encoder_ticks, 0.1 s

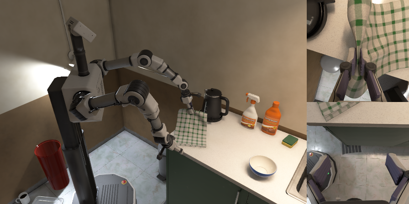R joints 124 24 110 94 -20 -162, 568 -275 127, 38 44 -82, 75 -66 -1, 96. L joints 111 -13 63 20 -29 -31, 742 87 138, 31 -15 -94, -47 -88 -1, 7. Torso joints 832. Camera 414 -1326 1128, 3 85 -53, 100 -6 -3
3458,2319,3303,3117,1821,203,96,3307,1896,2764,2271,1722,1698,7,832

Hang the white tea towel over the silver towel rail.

3456,2318,3301,3118,1821,203,96,3404,1904,2838,2274,1684,1676,7,832
